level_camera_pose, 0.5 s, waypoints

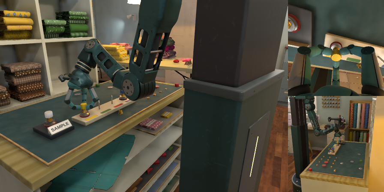R -248 304 754, 0 100 0, 77 0 64, 23, tips 0 -19 136, 17 10 137, -18 10 137. Base. Camera 1145, 0 32 95, 100 1 0
R438576438500600500577500564023t500500500i500500500m500500500 B500500500

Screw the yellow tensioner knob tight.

R438576439500600500600500496006t500510493i486492489m515492489
